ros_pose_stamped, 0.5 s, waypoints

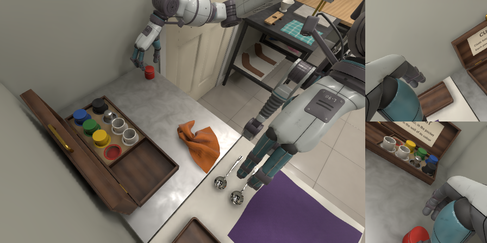R 493 -619 100, 0 0 -100, 100 -9 0, 55, tips 21 21 153, 30 96 155, 6 96 154. L 681 -29 342, 0 0 -100, -100 0 0, 119, tips 22 14 152, 30 -130 154, 6 -130 154. Base. Camera 931 -65 674, -45 -32 -83, -68 73 8
right_pose: {position: {x: 0.4932, y: -0.6193, z: 0.0996}, orientation: {x: -0.739, y: -0.674, z: 0.000, w: 0.001}}
right_gripper: {position: 0.0548}
right_thumb: {thumb_x: 0.0212, thumb_y: 0.0205, thumb_z: 0.1531}
right_index: {index_x: 0.0299, index_y: 0.0957, index_z: 0.1548}
right_middle: {middle_x: 0.0058, middle_y: 0.0957, middle_z: 0.1545}
left_pose: {position: {x: 0.6806, y: -0.0286, z: 0.3417}, orientation: {x: -0.707, y: 0.707, z: -0.001, w: 0.000}}
left_gripper: {position: 0.1190}
left_thumb: {thumb_x: 0.0215, thumb_y: 0.0135, thumb_z: 0.1519}
left_index: {index_x: 0.0299, index_y: -0.1297, index_z: 0.1536}
left_middle: {middle_x: 0.0058, middle_y: -0.1302, middle_z: 0.1545}
base: {forward: 0.0000, left: 0.0000, turn_left: 0.000}

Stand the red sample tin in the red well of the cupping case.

right_pose: {position: {x: 0.4910, y: -0.6203, z: 0.0908}, orientation: {x: -0.740, y: -0.673, z: 0.002, w: 0.001}}
right_gripper: {position: 0.0596}
right_thumb: {thumb_x: 0.0211, thumb_y: 0.0180, thumb_z: 0.1531}
right_index: {index_x: 0.0298, index_y: 0.0979, index_z: 0.1548}
right_middle: {middle_x: 0.0058, middle_y: 0.0982, middle_z: 0.1544}
left_pose: {position: {x: 0.6817, y: -0.0283, z: 0.3408}, orientation: {x: -0.707, y: 0.707, z: 0.000, w: 0.000}}
base: {forward: 0.0001, left: 0.0000, turn_left: 0.000}
